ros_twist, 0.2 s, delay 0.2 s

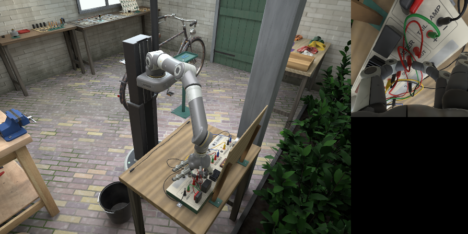R 647 -442 63, -1 -2 -100, -86 -50 2, 8, tips 0 -17 158, 30 123 159, 0 15 160, -30 125 157. Base. Camera 973 -1177 1039, -43 68 -59, 84 54 1

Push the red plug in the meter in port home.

twist: {linear: {x: 0.000, y: 0.000, z: 0.000}, angular: {x: 0.00, y: 0.00, z: 0.00}}
gripper: {position: 0.000}
thumb: {thumb_x: 0.000, thumb_y: 0.060, thumb_z: -0.039}
index: {index_x: 0.000, index_y: -0.036, index_z: 0.031}
middle: {middle_x: 0.000, middle_y: -0.088, middle_z: -0.067}
ring: {ring_x: 0.000, ring_y: -0.023, ring_z: 0.018}
cmd_vel: {linear: {x: 0.000, y: 0.000}, angular: {z: 0.00}}
